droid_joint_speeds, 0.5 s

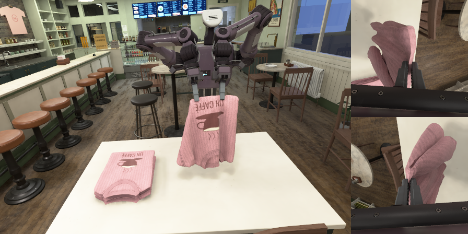R joints 126 32 -108 94 -70 10 60, 597 -108 450, 45 12 -89, -89 -5 -46, 3. L joints 142 5 -129 90 -50 25 89, 590 4 450, 45 -5 -89, 89 5 45, 7. Torso joints 832. Base. Camera 1433 -131 752, -90 -8 -42, -6 100 -7

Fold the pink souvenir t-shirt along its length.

[0.00, 0.00, 0.00, 0.00, 0.00, 0.00, 0.00, 0.99, 0.00, 0.00, 0.00, 0.00, 0.00, 0.00, 0.00, 0.96, 0.000, 0.000, 0.000, 0.000]
